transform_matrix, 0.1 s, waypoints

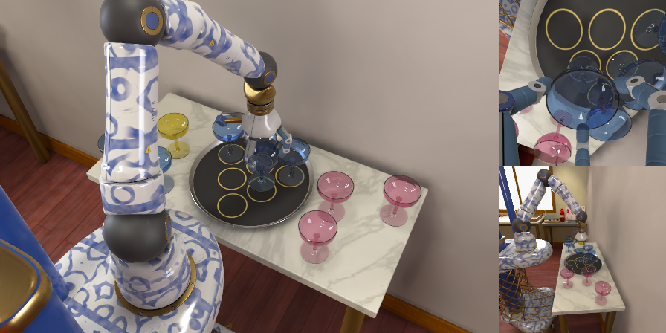R 461 -18 155, 0 -1 -100, 100 2 0, 79, tips 0 -48 146, 41 24 146, -41 24 146. Base. Camera -230 -405 1011, 56 34 -75, 49 -87 -3
matrix: -0.023 1.000 -0.004 0.461 1.000 0.023 -0.006 -0.018 -0.006 -0.004 -1.000 0.155; gripper: 0.079; thumb: 0.000 -0.048 0.146; index: 0.041 0.024 0.146; middle: -0.041 0.024 0.146
base: 0.000 0.000 0.000

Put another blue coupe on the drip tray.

matrix: -0.024 1.000 -0.001 0.460 1.000 0.024 -0.006 -0.018 -0.006 -0.001 -1.000 0.144; gripper: 0.065; thumb: 0.000 -0.037 0.145; index: 0.027 0.015 0.144; middle: -0.027 0.015 0.144
